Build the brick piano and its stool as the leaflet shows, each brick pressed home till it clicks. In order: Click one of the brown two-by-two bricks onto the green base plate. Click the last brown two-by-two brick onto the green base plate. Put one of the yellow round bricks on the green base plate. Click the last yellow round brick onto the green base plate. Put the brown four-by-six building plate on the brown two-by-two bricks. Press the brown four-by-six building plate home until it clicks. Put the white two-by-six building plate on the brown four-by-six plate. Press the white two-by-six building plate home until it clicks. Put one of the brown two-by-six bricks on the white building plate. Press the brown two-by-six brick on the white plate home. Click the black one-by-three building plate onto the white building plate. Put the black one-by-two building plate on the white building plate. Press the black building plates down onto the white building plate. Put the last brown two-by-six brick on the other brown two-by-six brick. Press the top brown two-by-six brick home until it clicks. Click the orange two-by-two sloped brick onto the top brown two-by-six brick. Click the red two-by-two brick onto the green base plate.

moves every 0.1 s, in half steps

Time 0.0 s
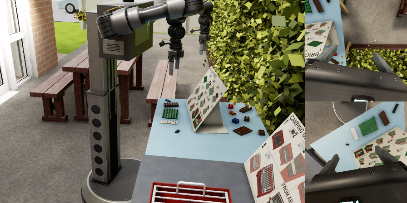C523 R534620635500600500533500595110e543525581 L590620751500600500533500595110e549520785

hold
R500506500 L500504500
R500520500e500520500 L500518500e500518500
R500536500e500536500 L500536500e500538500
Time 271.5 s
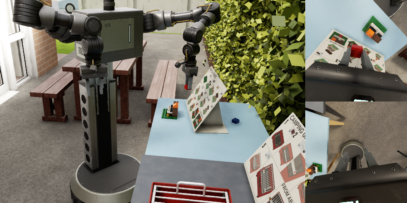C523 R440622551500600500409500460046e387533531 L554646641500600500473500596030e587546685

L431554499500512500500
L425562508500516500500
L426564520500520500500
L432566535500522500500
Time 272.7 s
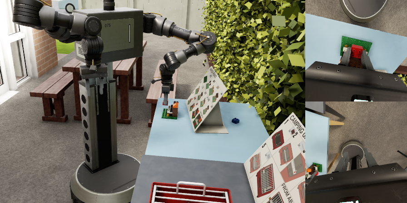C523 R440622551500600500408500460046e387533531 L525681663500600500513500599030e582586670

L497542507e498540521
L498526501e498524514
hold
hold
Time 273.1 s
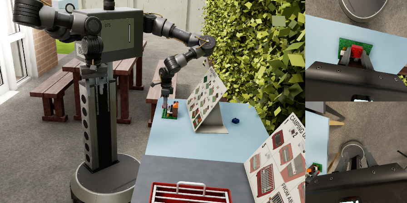C523 R440622551500600500408500460046e387533531 L525686663500600500513500599030e581591673

L500500500
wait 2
L502514499
L502530499
L502538499
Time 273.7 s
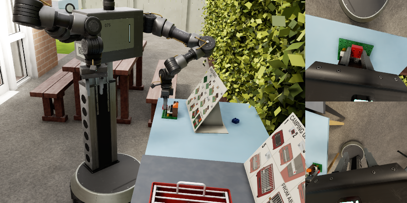C523 R440622551500600500408500460046e387533531 L525688663500600500513500599030e581593674

L503534500
L501522502
hold
hold
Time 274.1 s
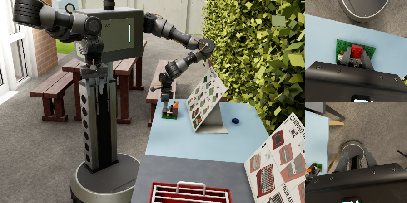C523 R440622551500600500408500460046e387533531 L526693663500600500513500599030e581597677

hold
hold
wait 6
L500502500
hold
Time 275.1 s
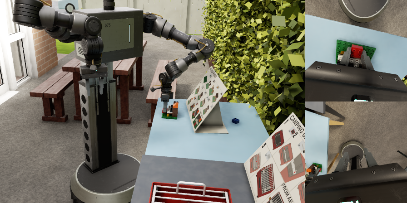C523 R440622551500600500408500460046e387533531 L526693663500600500513500599030e581597677

L500504500
L500504500
hold
L502502499
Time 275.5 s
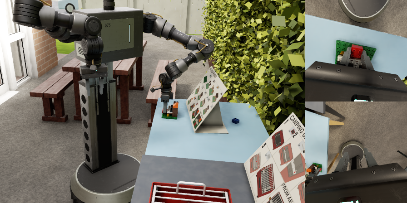C523 R440622551500600500408500460046e387533531 L526694663500600500513500599030e581598677

L503502500
L501504502
L500506500
L500508500
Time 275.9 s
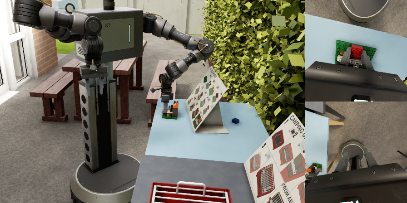C523 R440622551500600500408500460046e387533531 L526694663500600500513500599030e581598678

L500512500
L500516500
L498514501
hold
L498506501
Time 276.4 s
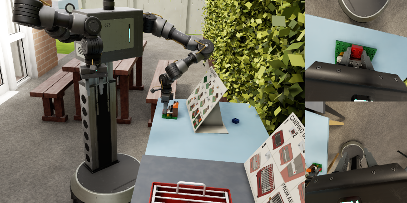C523 R440623551500600500408500460046e387533531 L526695663500600500513500599030e581598678

L498502501
hold
hold
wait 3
L500502500500500500510
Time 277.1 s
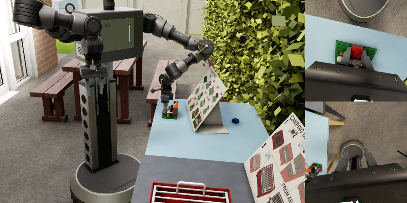C523 R440622551500600500408500460046e387533531 L526695663500600500513500599030e581598678

hold
hold
hold
hold
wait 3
